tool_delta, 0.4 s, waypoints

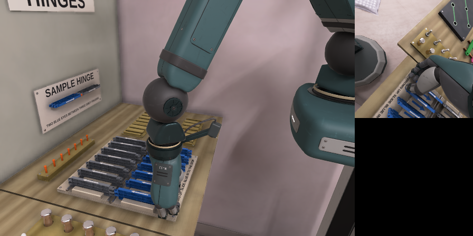R 10 368 399, 16 80 58, -21 60 -77, 17, tips 15 31 124, 24 63 125, 6 63 125. Base. Camera 414, 2 41 91, 100 -4 0

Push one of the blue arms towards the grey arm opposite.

R488500500500500500501t500500500i500500500m500501500 B500500500
